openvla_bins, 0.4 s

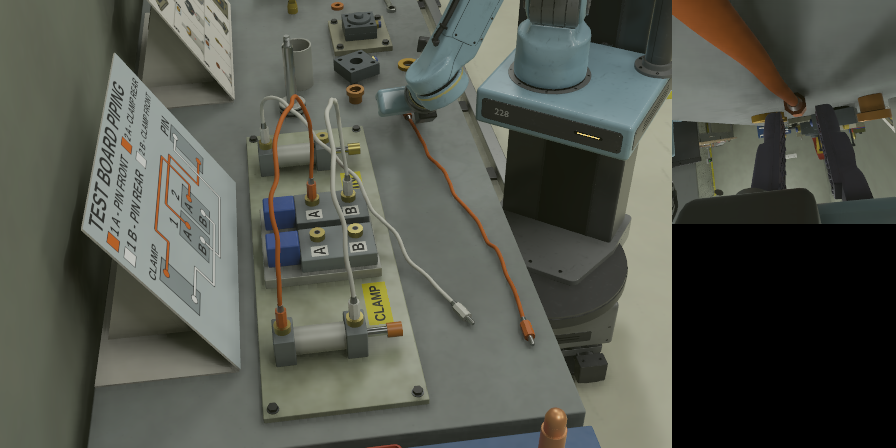R 141 -212 1659, -11 11 99, -98 16 -13, 22. Base. Camera 909, -5 -78 -63

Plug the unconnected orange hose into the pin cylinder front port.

129 132 132 128 128 128 79 128 128 128
